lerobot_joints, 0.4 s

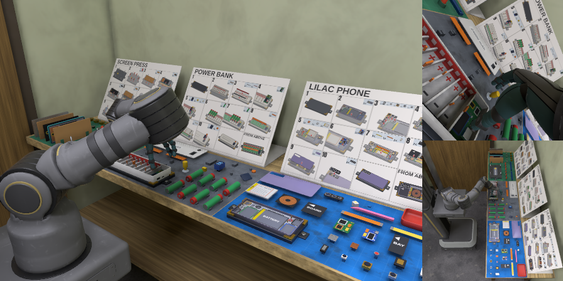R joints 53 63 90 127 -113 71 79, 476 101 56, 10 -17 -98, 99 7 9, 76, tips 13 -5 104, 18 84 105, 4 84 105. Torso joints 488. Base. Camera -188 -601 494, 74 57 -37, 61 -80 -2
{"j1.pos": 52.6, "j2.pos": 63.0, "j3.pos": 89.6, "j4.pos": 127.4, "j5.pos": -113.3, "j6.pos": 71.1, "j7.pos": 78.9, "grip.pos": 95, "thumb_x.pos": 12.9, "thumb_y.pos": -5.1, "thumb_z.pos": 104.4, "index_x.pos": 17.9, "index_y.pos": 83.7, "index_z.pos": 105.3, "middle_x.pos": 3.6, "middle_y.pos": 84.1, "middle_z.pos": 105.1, "t1.pos": 488.2, "forward.pos": 0.0, "left.pos": 0.0, "turn_left.pos": 0.0}

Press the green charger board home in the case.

{"j1.pos": 60.5, "j2.pos": 68.7, "j3.pos": 90.9, "j4.pos": 128.4, "j5.pos": -117.0, "j6.pos": 59.4, "j7.pos": 76.1, "grip.pos": 95, "thumb_x.pos": 13.0, "thumb_y.pos": -4.6, "thumb_z.pos": 104.5, "index_x.pos": 17.8, "index_y.pos": 83.2, "index_z.pos": 105.3, "middle_x.pos": 3.7, "middle_y.pos": 84.4, "middle_z.pos": 105.1, "t1.pos": 487.8, "forward.pos": 0.2, "left.pos": -0.1, "turn_left.pos": 0.0}
